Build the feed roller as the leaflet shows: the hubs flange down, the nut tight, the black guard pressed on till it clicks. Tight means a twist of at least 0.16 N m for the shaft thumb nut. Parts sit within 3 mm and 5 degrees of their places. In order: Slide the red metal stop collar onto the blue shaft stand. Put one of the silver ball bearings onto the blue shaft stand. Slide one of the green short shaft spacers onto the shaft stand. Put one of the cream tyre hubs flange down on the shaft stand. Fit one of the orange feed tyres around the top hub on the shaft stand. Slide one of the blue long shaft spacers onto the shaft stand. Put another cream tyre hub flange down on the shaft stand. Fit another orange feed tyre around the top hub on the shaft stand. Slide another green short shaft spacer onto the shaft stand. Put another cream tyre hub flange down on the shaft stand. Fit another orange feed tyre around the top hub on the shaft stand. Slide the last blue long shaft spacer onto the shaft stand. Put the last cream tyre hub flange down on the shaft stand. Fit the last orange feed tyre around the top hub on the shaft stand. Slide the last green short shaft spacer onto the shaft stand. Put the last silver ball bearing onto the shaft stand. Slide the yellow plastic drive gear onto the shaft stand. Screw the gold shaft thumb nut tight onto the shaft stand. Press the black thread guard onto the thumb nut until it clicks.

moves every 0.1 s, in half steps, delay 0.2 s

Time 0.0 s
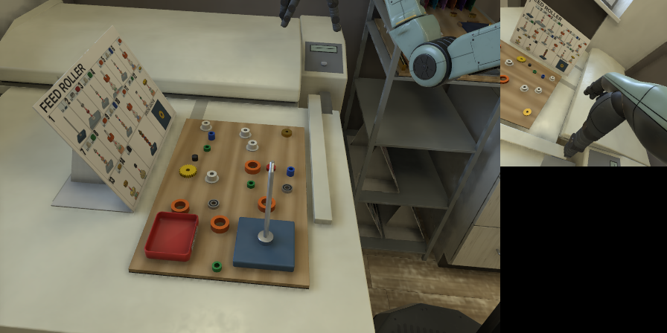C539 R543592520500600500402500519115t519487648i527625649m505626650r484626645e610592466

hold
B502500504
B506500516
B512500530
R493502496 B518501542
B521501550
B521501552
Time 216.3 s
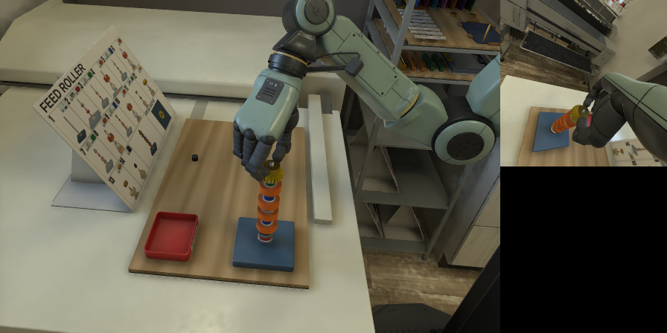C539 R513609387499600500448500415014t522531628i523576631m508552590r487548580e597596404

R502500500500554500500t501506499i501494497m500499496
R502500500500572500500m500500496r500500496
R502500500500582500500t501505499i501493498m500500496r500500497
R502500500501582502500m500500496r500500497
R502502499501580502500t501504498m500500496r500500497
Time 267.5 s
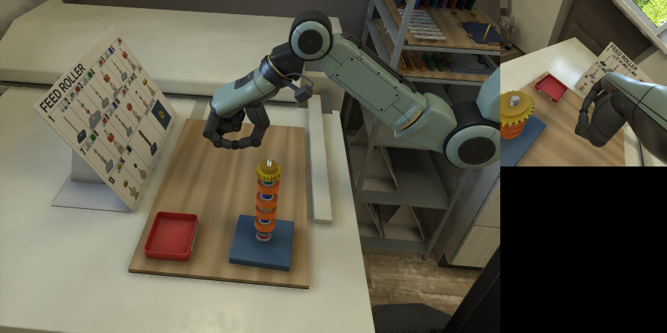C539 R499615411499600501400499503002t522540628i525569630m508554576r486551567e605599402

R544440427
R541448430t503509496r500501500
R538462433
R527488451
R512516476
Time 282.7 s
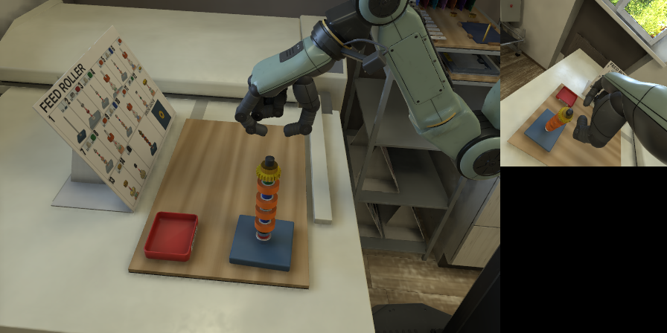C539 R516593396500600500400500502015t522532628i524580630m508552583r486550573e604599399

R506494516r500499504
Rr500499502
Rm500500501
R500500500r500500501
hold
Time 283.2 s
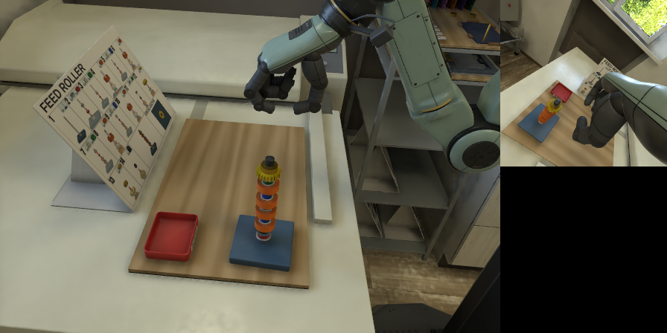C539 R518590403500600500400500502016t522532628i523581630m508553589r486548579e603598401

hold
hold
hold
hold
hold
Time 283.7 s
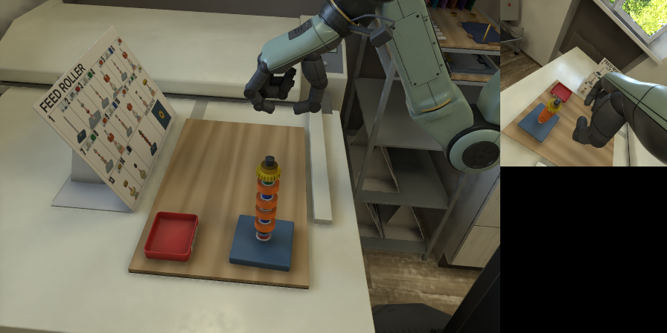C539 R518590403500600500400500502016t522532628i523581630m508553590r486549580e603598401

hold
hold
hold
hold
hold
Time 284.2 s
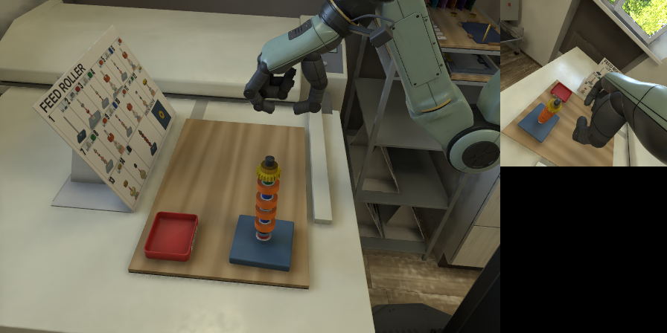C539 R518590403500600500400500502016t522532628i523581630m508553590r486549580e603598401

done
